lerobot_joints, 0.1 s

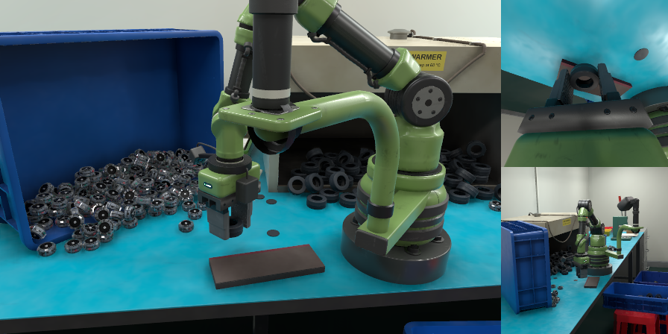R joints -41 48 117 -5 17 40, 216 186 46, 1 0 -100, -4 -100 0, 42. Camera -170 618 374, 58 -73 -36, -78 -63 1
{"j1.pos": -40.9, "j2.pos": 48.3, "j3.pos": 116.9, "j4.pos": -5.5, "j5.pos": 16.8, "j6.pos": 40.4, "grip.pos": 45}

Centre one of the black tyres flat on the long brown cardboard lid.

{"j1.pos": -47.6, "j2.pos": 46.7, "j3.pos": 129.2, "j4.pos": -1.3, "j5.pos": 4.8, "j6.pos": 60.5, "grip.pos": 35}
